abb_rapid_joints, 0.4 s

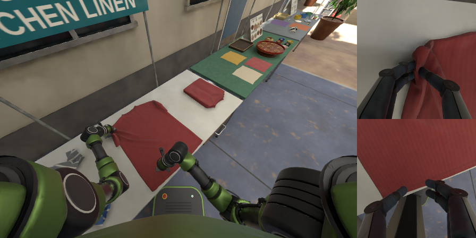R joints -47 -9 123 34 -92 116, 281 73 885, 10 4 -99, 45 -90 1, 36, tips 0 -27 145, 12 26 146, -12 26 146. L joints 40 11 85 40 -73 82, 539 528 811, 28 28 -92, 71 -71 0, 0, tips 0 11 144, 12 -7 147, -12 -6 147. Torso joints 637. Base. Head 0 55. Camera 104 1 1633, 57 0 -82, 0 -100 0
T_ROB_R: MoveAbsJ [-46.8,-9.3,123.4,34.4,-92.5,116.3], vmax, fine, tool0;
T_ROB_R: g_MoveTo 36.0;
T_ROB_R: Set_thumb [0.0,-27.4,145.4];
T_ROB_R: Set_index [11.5,25.9,146.3];
T_ROB_R: Set_middle [-11.5,25.7,146.2];
T_ROB_L: MoveAbsJ [40.2,10.9,85.0,39.7,-73.5,82.2], vmax, fine, tool0;
T_ROB_L: g_MoveTo 0.3;
T_ROB_L: Set_thumb [0.0,10.8,143.8];
T_ROB_L: Set_index [11.5,-7.5,147.0];
T_ROB_L: Set_middle [-11.5,-5.6,147.2];
Set_torso [637.5];
Set_base [0.0,0.0,0.0];
Set_head [0.0,55.0];

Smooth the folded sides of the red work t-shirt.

T_ROB_R: MoveAbsJ [-61.3,-4.9,114.2,31.7,-84.0,125.2], vmax, fine, tool0;
T_ROB_R: g_MoveTo 35.9;
T_ROB_R: Set_thumb [0.0,-27.3,145.4];
T_ROB_R: Set_index [11.5,26.6,146.3];
T_ROB_R: Set_middle [-11.5,25.5,146.2];
T_ROB_L: MoveAbsJ [40.3,10.9,85.0,39.8,-73.5,82.2], vmax, fine, tool0;
T_ROB_L: g_MoveTo 0.0;
T_ROB_L: Set_thumb [0.0,-19.4,125.2];
T_ROB_L: Set_index [11.5,19.2,131.6];
T_ROB_L: Set_middle [-11.5,21.0,131.1];
Set_base [0.0,0.1,0.0];
Set_head [0.0,54.8];
